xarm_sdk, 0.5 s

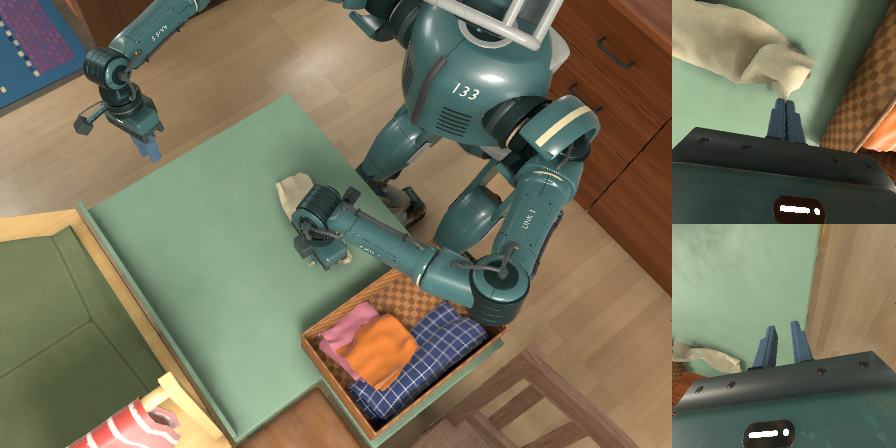R 587 -281 100, 0 26 -97, 25 -93 -25, 20. L 443 79 66, 0 0 -100, 4 100 0, 2. Base. Camera 734 437 1212, -28 -31 -91, -79 61 4
right.set_servo_cartesian([587.2, -281.2, 100.3, -165.4, -3.7, 14.2])
right.set_gripper_position(155)
left.set_servo_cartesian([443.2, 79.0, 65.9, -179.9, -0.3, 177.6])
left.set_gripper_position(13)
base.move(0.0, 0.0, 0.0)

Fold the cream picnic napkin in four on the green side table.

right.set_servo_cartesian([587.4, -281.2, 100.2, -165.4, -3.7, 14.2])
left.set_servo_cartesian([417.5, 84.6, 80.1, -179.8, -0.6, 189.8])
left.set_gripper_position(0)
